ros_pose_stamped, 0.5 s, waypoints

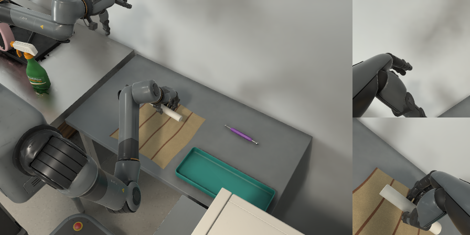R 578 -116 69, 1 -1 -100, 100 1 1, 20, tips 17 27 123, 25 63 124, 6 63 124, -14 62 121. L 597 97 379, 44 -1 -90, -90 0 -44, 96, tips 17 13 122, 29 -106 123, 6 -107 125, -18 -107 121. Base. Camera -105 -698 1131, 50 38 -78, 60 -80 0
right_pose: {position: {x: 0.5780, y: -0.1158, z: 0.0694}, orientation: {x: 0.703, y: 0.711, z: -0.001, w: 0.005}}
right_gripper: {position: 0.0201}
right_thumb: {thumb_x: 0.0172, thumb_y: 0.0266, thumb_z: 0.1233}
right_index: {index_x: 0.0250, index_y: 0.0632, index_z: 0.1244}
right_middle: {middle_x: 0.0056, middle_y: 0.0632, middle_z: 0.1238}
right_ring: {ring_x: -0.0140, ring_y: 0.0625, ring_z: 0.1209}
left_pose: {position: {x: 0.5974, y: 0.0966, z: 0.3787}, orientation: {x: -0.686, y: 0.691, z: -0.164, w: 0.157}}
left_gripper: {position: 0.0960}
left_thumb: {thumb_x: 0.0169, thumb_y: 0.0127, thumb_z: 0.1219}
left_index: {index_x: 0.0291, index_y: -0.1060, index_z: 0.1235}
left_middle: {middle_x: 0.0056, middle_y: -0.1070, middle_z: 0.1246}
left_ring: {ring_x: -0.0180, ring_y: -0.1070, ring_z: 0.1210}
base: {forward: 0.0000, left: 0.0000, turn_left: 0.000}

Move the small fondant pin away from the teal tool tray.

right_pose: {position: {x: 0.5967, y: -0.1165, z: 0.0322}, orientation: {x: 0.689, y: 0.725, z: -0.001, w: 0.000}}
right_gripper: {position: 0.0051}
right_thumb: {thumb_x: 0.0175, thumb_y: 0.0388, thumb_z: 0.1202}
right_index: {index_x: 0.0240, index_y: 0.0559, index_z: 0.1223}
right_middle: {middle_x: 0.0056, middle_y: 0.0602, middle_z: 0.1228}
right_ring: {ring_x: -0.0140, ring_y: 0.0600, ring_z: 0.1206}
left_pose: {position: {x: 0.5974, y: 0.0966, z: 0.3788}, orientation: {x: -0.686, y: 0.691, z: -0.164, w: 0.157}}
left_thumb: {thumb_x: 0.0168, thumb_y: 0.0126, thumb_z: 0.1220}
left_middle: {middle_x: 0.0056, middle_y: -0.1069, middle_z: 0.1246}
